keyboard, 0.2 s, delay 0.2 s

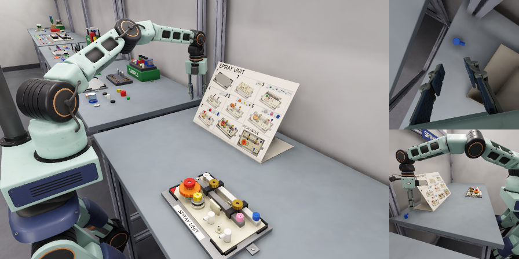R 10 437 1192, 3 100 9, 98 -1 -21, 47. Base. Camera 525, -1 47 88, 100 1 0

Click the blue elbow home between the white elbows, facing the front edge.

> d9 f5 w10 i2 e10 l2
